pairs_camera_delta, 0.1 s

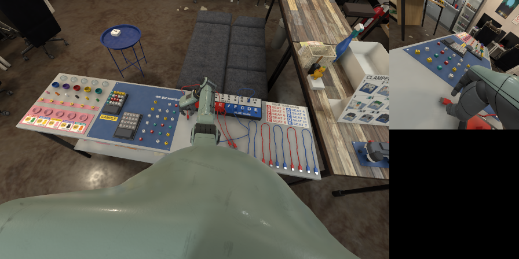R -46 -104 1017, 3 53 85, -99 -7 8, 11, tips 20 35 148, 21 78 150, 8 52 89, -13 48 79. Base. Camera 891, 0 -47 -88

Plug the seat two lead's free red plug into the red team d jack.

position x=+0 y=+8 z=+13 rotation rx=+0.3 ry=+0.6 rz=-0.3 thumb thumb_x=+0 thumb_y=+0 thumb_z=+0 index index_x=+0 index_y=+0 index_z=+0 middle middle_x=+0 middle_y=+0 middle_z=-1 ring ring_x=+0 ring_y=+0 ring_z=-1 | base forward=+0 left=+0 turn_left=+0.0
